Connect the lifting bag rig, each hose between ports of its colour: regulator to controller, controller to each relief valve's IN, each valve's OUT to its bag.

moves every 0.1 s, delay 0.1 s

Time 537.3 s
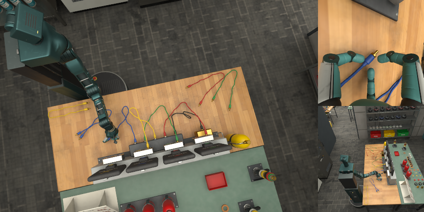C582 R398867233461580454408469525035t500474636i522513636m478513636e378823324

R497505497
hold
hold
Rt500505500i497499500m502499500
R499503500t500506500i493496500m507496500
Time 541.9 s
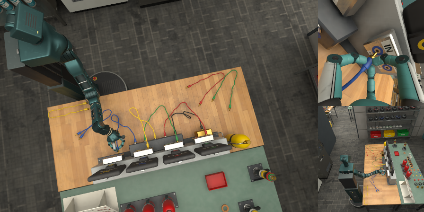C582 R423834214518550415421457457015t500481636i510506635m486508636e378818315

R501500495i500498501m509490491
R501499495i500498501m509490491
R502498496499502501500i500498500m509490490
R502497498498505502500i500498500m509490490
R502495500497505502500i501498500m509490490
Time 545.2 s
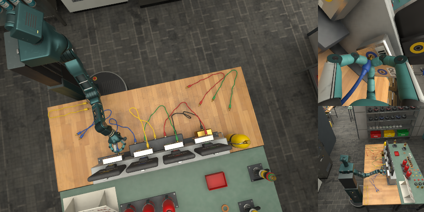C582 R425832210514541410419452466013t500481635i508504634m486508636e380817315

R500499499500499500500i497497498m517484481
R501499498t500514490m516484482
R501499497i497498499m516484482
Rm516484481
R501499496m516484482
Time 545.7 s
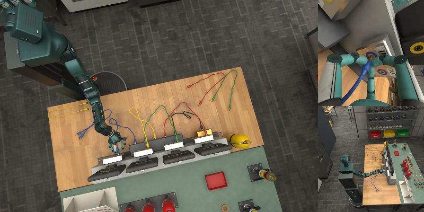C582 R425832210515541410420452465013t500481635i508504634m486508636e380817315

R501499495m516484482
Rm517483481
Rm517483481
Rm517483480
Rt499514489m517483480
R501499496m517483480
Rm517483480
Rt499515489i497497499m518483480
R500499499m518483479
R500499500m518483480
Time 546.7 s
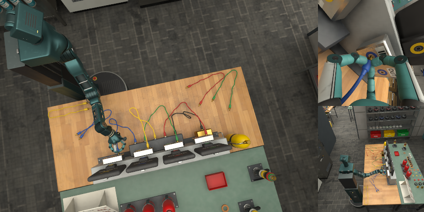C582 R425832209515541410420452465013t500481635i508504634m486508636e380817315

R500500499500499500500i497498499m517483480
R501500498t499514489i498498500m517483481
R501499497i498498500m517483481
Ri499498500m517484481
R501500496i499498500m517484481
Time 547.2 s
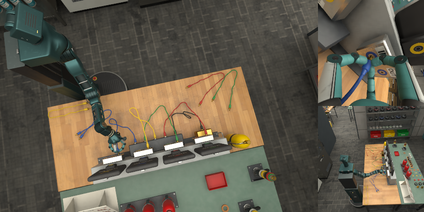C582 R425832209515541410420452465013t500481635i508505634m486508636e379817315

R501500495i499498500m517484481
Ri498498500m517484481
Ri497497500m517483481
Ri497497499m518483480
Ri497497500m518483480
R501499496i498498500m517483480
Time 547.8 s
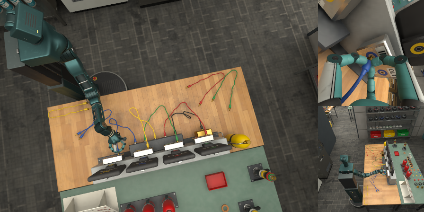C582 R425832209515541410420452464013t500481635i508505634m486508636e379817314

Ri498498500m517483481
Ri498498500m517483481
Ri498498500m517483481
Ri498498500m517483481
R501500496i498498500m517483481
R501501496i498498500m517484481
Ri499498500m517484481
Ri499498500m517484481
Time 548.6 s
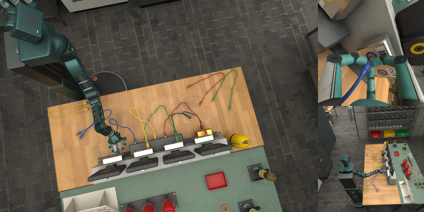C582 R425832209515541410420452465013t500481635i508505635m486508636e379817314

R501501495i498498500m517484481
Ri498498500m517483481
R501500496t499515488i498497499m518483480
Rt499514489i498497500m517483480
Rt499514489i498497500m517483480
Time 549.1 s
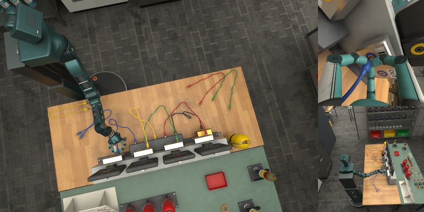C582 R425832208515541410420452465013t500481635i508505635m486508636e380817314

Rt499514489i498497500m517483480
Rt499514489i498498500m517483481
Rt500512492i499498500m516488485
R500501500t500505497i499499500m506494495
R500500501t500499500i501500500m500500501
Rm499501500
R500500502500499500500t500498500i502501500m498501500
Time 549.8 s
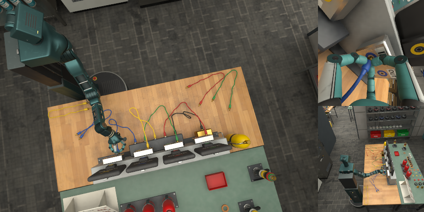C582 R425832209515541410420452465014t500481635i508505635m486508636e379817314

R499501507498499499500t500497500i503502500m498501500
R497501512496498497500t500495500i506504501m496503500
R497502515495497497500i510506501m495503500
R498501515495498497500t500498501i509505501
R499500510497499498500t500500501m498501500
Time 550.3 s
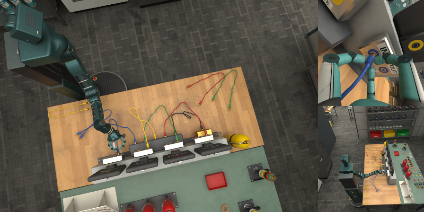C582 R424832214520535408419453465027t500475635i516509636m481511637e377821319

Ri503502501
hold
hold
Rt500503500i498499500m502499500
Rt500506500i496498500m504497500
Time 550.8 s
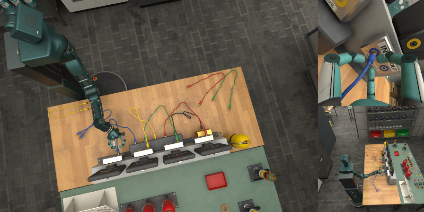C582 R424832215521533408419453465031t500476636i520512636m479512637e376822322

Ri496497500
Rt500504500i496498500m504497500
Rt500503500i496497500m504497500
Rt500503500i496497500m504497500
Rt500504500i496497500m505497500
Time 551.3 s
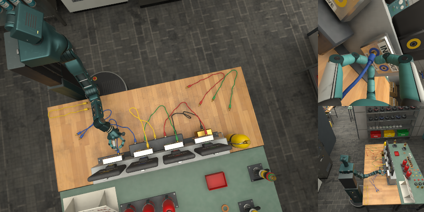C582 R424832215521533408419453465017t500483637i515508637m485509637e376822322

Rt500504500i496497500m505497500
Rt500504500i496497500m505497500
Rt500504500i495497500m505497500
R500500500t500505500i495497500m505497499
Rt500505500i495497500m501499499
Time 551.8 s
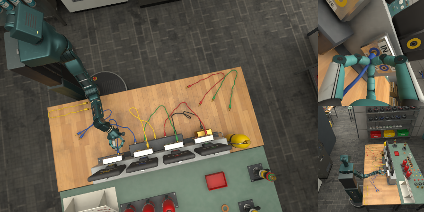C582 R424833216521533408419453465006t500488637i509505637m490506638e376823322

Rt500504497i494497496m507496495
Rt500505496i494496495
Rm508495495
R501501497
R501501494
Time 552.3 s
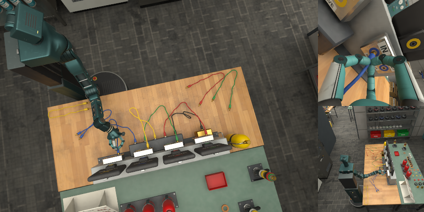C582 R424832215521533408419453465004t500489637i507504637m491505638e376823322

R502501491
R502501488
R503502487
R503503485
R503503485
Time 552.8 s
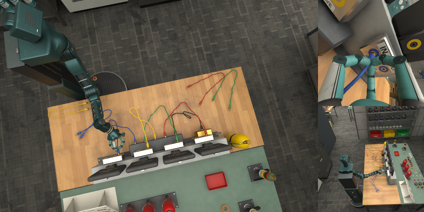C582 R424832214521533408419453465003t500489635i508504636m491505635e377821321

Rt500505499i493496497m507496498
Ri493496496m508495497
Ri492495496
Rt500506498i491495495m509495496
hold
Rt500507497i490494494m510494495
R501500492
R499498497t500508497i489494493m512493494
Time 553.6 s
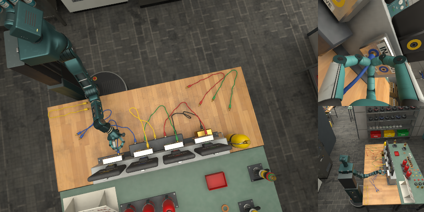C582 R424832214521533408419453465003t500489635i508504636m491505635e377821320

R499498498500500500500t500509496i489493492m512493493
R500499496t500509495i488493491m512493492
R501500494t500510494i488493490m513493490
R501501491i487493489m513492490
R502502488
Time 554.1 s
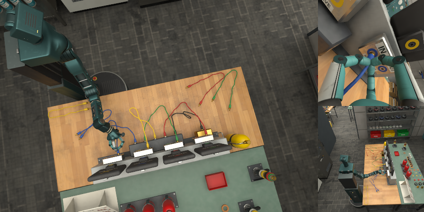C582 R424831214521532408419453465001t500490636i506504636m492504636e376822321

R503503486t500511494i486492489m514492489
R503503486t500511494i486492489m515491489
Ri485492488
Rt500512493m516491488
Ri484491487
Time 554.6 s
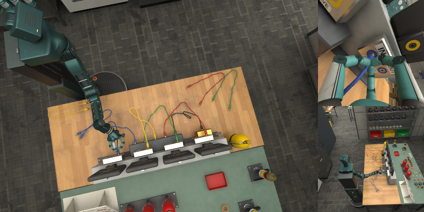C582 R424831213521532408419453465000t500490634i506504635m493504635e377821319

Rt500513493i484491486m517490487
Rt500513492i483490485m517490486
Rm518490486
R501502495t500514491i482490484m518489485
R500500500500499500500m519489484
R500500501t500515490i481489482m519489483
R499500501m520489482
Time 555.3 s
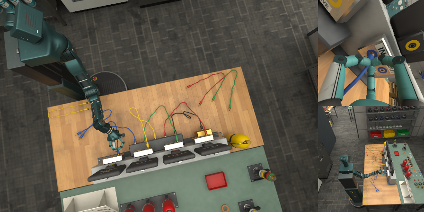C582 R424831213521532408419453465000t500491635i506504636m493504635e376821320

Rt500515489i480488480m520488481
hold
R500499499t500515488i481489479m521488479
Ri480489478
Rt500516488m522487478
Rt500516487i479488477m522487477
hold
Rt500508496i487492489m515491489
Rt500486512i510506509m492505509
Rt500468517i532518516m470517517
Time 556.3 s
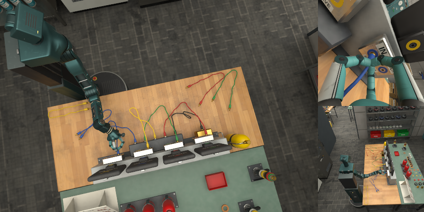C582 R424832213522532408419453464000t500492635i504503636m494504636e376821320

Rt500462516i536521516m465520516
Rt500469508i530518510m462522512
Rt500488502i514508502m482510503
Rt500498500i504502500m496502500
Rt500502499m504498499
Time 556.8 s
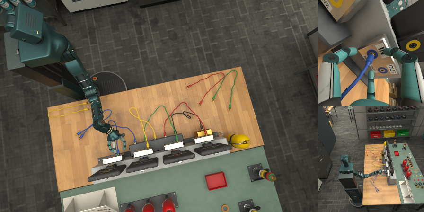C582 R424832213522532408419453464079t500452653i539522653m456525653e376821320

hold
hold
hold
R500499501
R499496507
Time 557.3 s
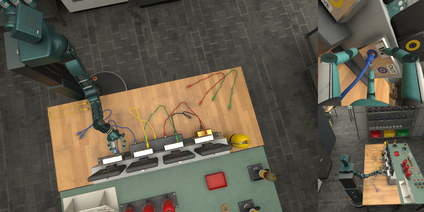C582 R424832213522532408419453464076t500454652i540523653m460523652e376821320

R497492515
R492483529501502499500
R486474541502505497500
R477478539505512492500
R469489529507518487500
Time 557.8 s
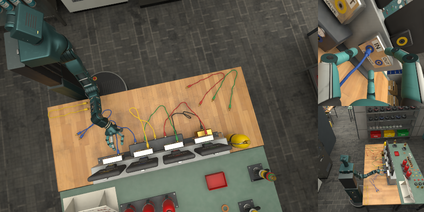C582 R421824225520533408417455466076t500454652i540523653m460523652e374826328

R465499518509521485500
R463505510510523485500
R461510503509523485500
R458514499509523486500
R455517496509523486500
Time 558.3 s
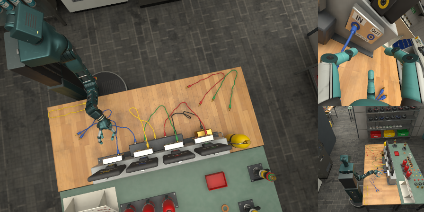C582 R401824234495547412401483497076t500454652i540523653m460523652e369830337

R454519494509523486500
R453520493509524487500
R452518494509524487500
R453517495509523487500
R454516497508523486500
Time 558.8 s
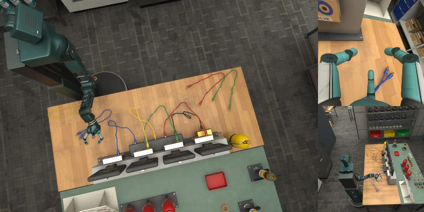C582 R375835232474565429408506539076t500454652i540523653m460523652e365830337

R456515499508523486500
R456515499508523486500
R457515499508523486500
R457516499508524486500
R456517499508524487500
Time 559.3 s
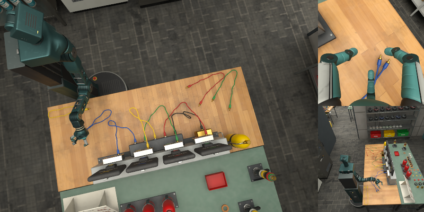C582 R350844231468583454437518575076t500454652i540523653m460523652e360828330

R456517499507523487500
R463514500505519489500
R473510501504514493500
R486506501502508497500
hold
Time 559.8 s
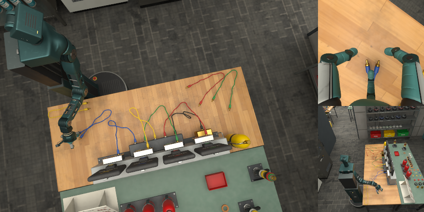C582 R330852231474594476474517595076t500454652i540523653m460523652e353824323

R500500500500500500500
hold
hold
R500515501
R501529503
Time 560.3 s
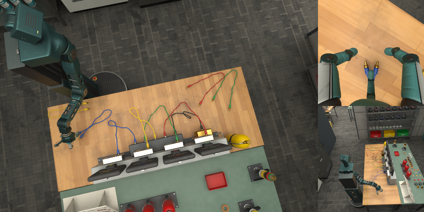C582 R328853231475594477476517596076t500454652i540523653m460523652e352823322

R501527503
R501517501
R500509500
R501505499
R509502497
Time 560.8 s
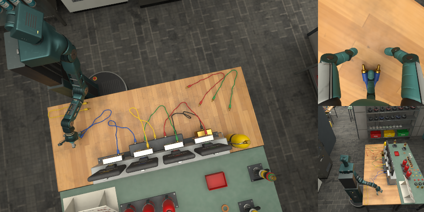C582 R329864232475594477476517596076t500454652i540523653m460523652e353825326

R517500494
R520500490
R520500488
R519500488
R516500490m499501501
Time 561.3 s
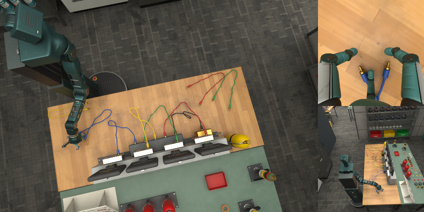C582 R337864228475594477476517596075t500454652i540523653m461523652e356824323

R505499497
R495496504
R491487506
R493480505
R496485502
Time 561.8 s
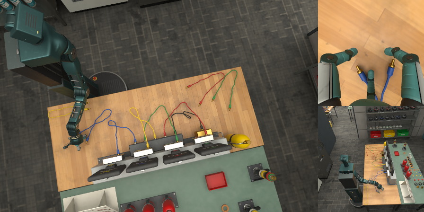C582 R339862227475594477476517596076t500454652i540523653m459523653e356824322

hold
R500499500
hold
R500498500t500502500i497499499m503498499
R501489501500498501500t500507493i493496491m508496491
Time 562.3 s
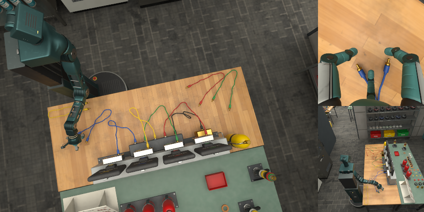C582 R338858228475594477476517596076t500454652i540523653m459523653e356823321

R504481501501495502500t500511488i490494486m511494486
R508486503502487506500t500512486i490494486m510494486
R511496505502480509500t500511490i491495491m509495491
R513502506502477511500i497498496m503498496
R513503506502476511500t500504499i497498499m502499499
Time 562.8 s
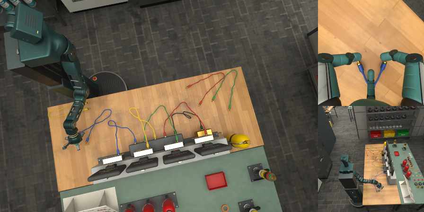C582 R341852229471592474458512590046t500468638i527516638m473516638e357824322

R512503506502475510500t500503500i497498500m503498500
R511503507502476510500t500502501i496498498m504498498
R511504507501476510500t500505499i484491491m517490490
R511505507501475510500t500498500i499499500m501499500
R510505507501475509500t500500499
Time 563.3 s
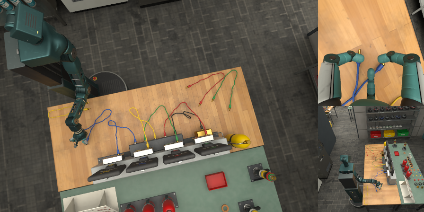C582 R347854232468587462421498561031t500474637i520512634m480512634e358826327

R509504506501476509500t500499500
R508505506501476509500
R508506506501475509500
R507506506501475509500
R507506506501476509500
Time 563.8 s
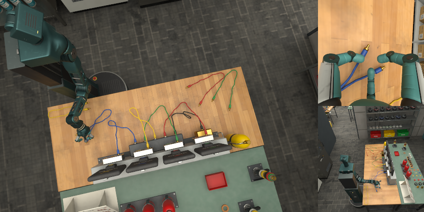C582 R352857235474582449404481519034t500474637i522513636m478513636e358828330

R506505505501481507500
R504503504500486505500
R502502502500492502500
hold
hold
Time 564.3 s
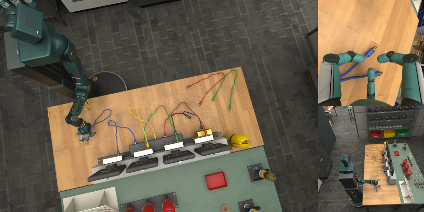C582 R355859238482580442405470488034t500474637i522513636m478513636e357828331

hold
R498510492
R496520485
R495522484
R495518486500501500500
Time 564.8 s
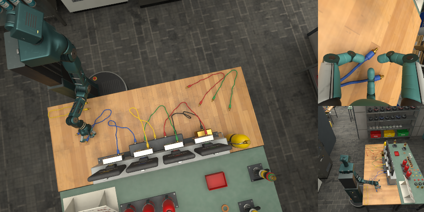C582 R354863234482580442405470488034t500474637i522513636m478513636e357827329

R497512490
R498507494500500500500
hold
R500501499
R500501500
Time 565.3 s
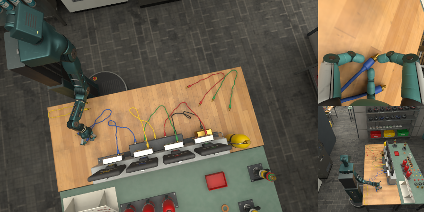C582 R353869230482580443405470488034t500474636i522513636m478513636e356825325

hold
Rt500504500i498499500m502499500
Rt500510500i493496500m507496500
R500502501t500503500i497498500m503498500
Rt500502499i497498499m503498498
R500503500t500502498i496498497m504497497
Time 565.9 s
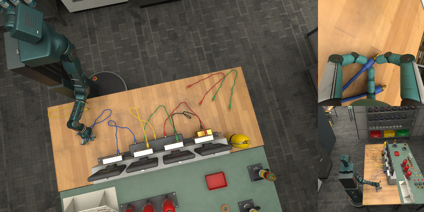C582 R353870230482580443405470488024t500481636i518510636m482510636e356825326

Rt500504498i495497497m505497497
Rm505497498
Rt500503498i497498498
Rt500503498i497498498m505497497
R501499500
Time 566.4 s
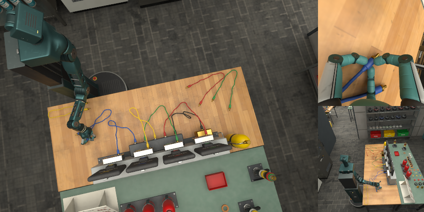C582 R353870230482580443405470488017t500483635i513508633m485509634e356825326

R501494500t500504499i497498500m506496497
R500488499i499500501m505497498
R500485500t500503499i501501502m504497498
R500486500
R500488500
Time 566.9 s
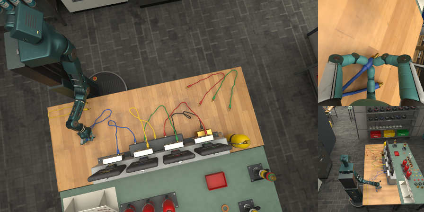C582 R353865230482580443405470488016t500483635i512507633m485509635e356825325

R500487500m504497497
R500486500
R500491500
R500496500
hold
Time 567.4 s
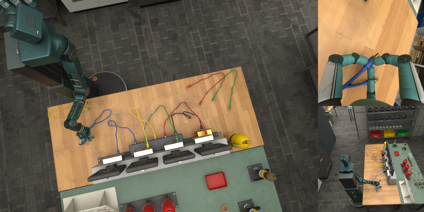C582 R353859230482580443405470488016t500483635i513507634m485509635e356825324

R500500500
hold
hold
hold
R500501500
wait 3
R509490500496496501500t500505497i497499499m507495495
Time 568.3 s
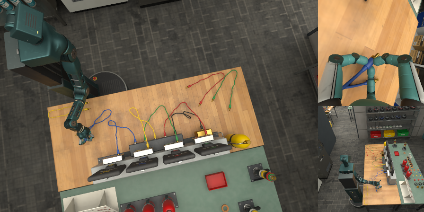C582 R353860230482580443405470488016t500483635i513507634m485509635e356825324

R520480499492492502500t500506497i496498498m508494494
R531472498488488502500t500507497i495497498m509493494
R538467497486485502500t500507496m510493493
R545468496486483502500i497499499m510493493
R548473494487483502500t500508495m511492491
